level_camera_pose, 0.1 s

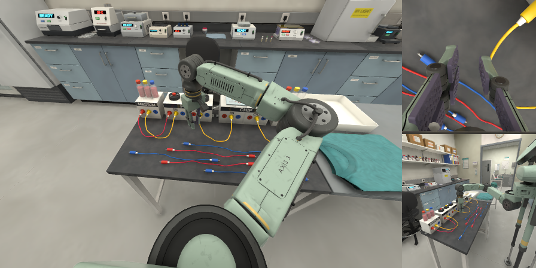R -30 424 467, 0 100 0, 81 -1 59, 24. Base. Head 5 47. Camera 509, 0 73 68, 100 0 0
R493606367500600500581499559024 B500500500 E500500

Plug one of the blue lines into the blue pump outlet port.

R491606362500600501570499571024
